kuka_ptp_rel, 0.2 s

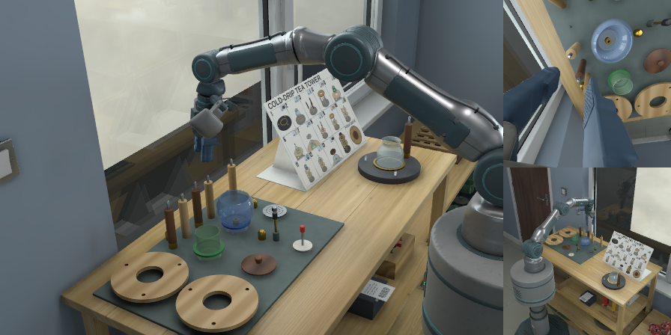R joints -7 52 54 6 68 -52, 764 113 228, 7 11 -99, -84 55 0, 42. Torso joints 205. Base. Camera -190 1222 946, 52 -72 -46, -82 -57 -4

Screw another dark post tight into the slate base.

PTP_REL {A1 -1.56, A2 4.72, A3 -6.28, A4 0.48, A5 2.32, A6 -5.99}
